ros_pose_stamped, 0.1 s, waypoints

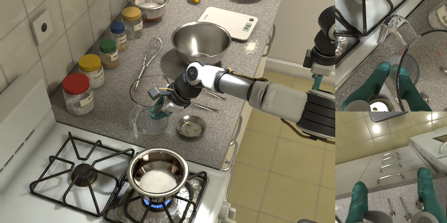R 339 -34 206, 0 0 -100, 0 100 0, 72. L 731 131 118, 61 15 -78, 47 -86 20, 3. Camera 405 854 939, 26 -65 -72, -93 -36 -1
right_pose: {position: {x: 0.3392, y: -0.0343, z: 0.2062}, orientation: {x: -0.001, y: -1.000, z: 0.001, w: 0.001}}
right_gripper: {position: 0.0720}
left_pose: {position: {x: 0.7308, y: 0.1306, z: 0.1184}, orientation: {x: 0.906, y: 0.266, z: 0.330, w: 0.013}}
left_gripper: {position: 0.0029}

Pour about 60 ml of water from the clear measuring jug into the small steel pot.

right_pose: {position: {x: 0.3391, y: -0.0341, z: 0.2063}, orientation: {x: -0.001, y: -1.000, z: 0.001, w: 0.000}}
left_pose: {position: {x: 0.7317, y: 0.1364, z: 0.1212}, orientation: {x: 0.918, y: 0.214, z: 0.331, w: 0.036}}
left_gripper: {position: 0.0000}
